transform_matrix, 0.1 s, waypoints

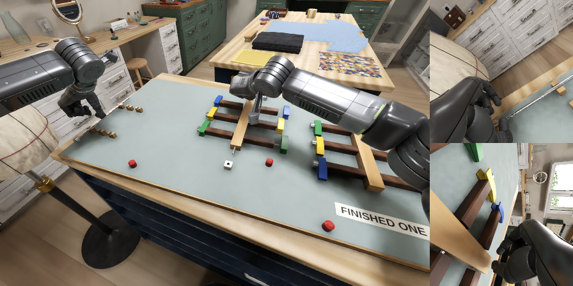R 719 -12 56, 66 -25 -70, 36 93 0, 4, tips 15 33 124, 16 60 126, 6 44 74, -10 40 66, -21 39 60. L 555 470 48, 0 0 -100, -19 -98 0, 11, tips 17 -29 106, 18 -66 108, 6 -43 74, -10 -40 66, -21 -40 59. Base. Camera 158 14 392, 69 11 -72, 14 -99 -2
right matrix: -0.658 0.357 0.663 0.719 0.252 0.934 -0.253 -0.012 -0.709 0.000 -0.705 0.056; gripper: 0.004; thumb: 0.015 0.033 0.124; index: 0.016 0.060 0.126; middle: 0.006 0.044 0.074; ring: -0.010 0.040 0.066; little: -0.021 0.039 0.060
left matrix: 0.982 -0.188 0.005 0.555 -0.188 -0.982 -0.002 0.470 0.005 0.001 -1.000 0.048; gripper: 0.011; thumb: 0.017 -0.029 0.106; index: 0.018 -0.066 0.108; middle: 0.006 -0.043 0.074; ring: -0.010 -0.040 0.066; little: -0.021 -0.040 0.059
base: 0.000 0.000 0.000

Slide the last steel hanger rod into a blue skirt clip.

right matrix: -0.663 0.357 0.658 0.719 0.253 0.934 -0.253 -0.012 -0.705 -0.001 -0.710 0.056; gripper: 0.003; thumb: 0.015 0.034 0.125; middle: 0.006 0.043 0.075; ring: -0.010 0.040 0.067
left matrix: 0.980 -0.199 0.001 0.558 -0.199 -0.980 -0.004 0.470 0.001 0.004 -1.000 0.028; gripper: 0.003; thumb: 0.017 -0.034 0.106; index: 0.018 -0.061 0.108; middle: 0.006 -0.044 0.073; ring: -0.010 -0.041 0.066
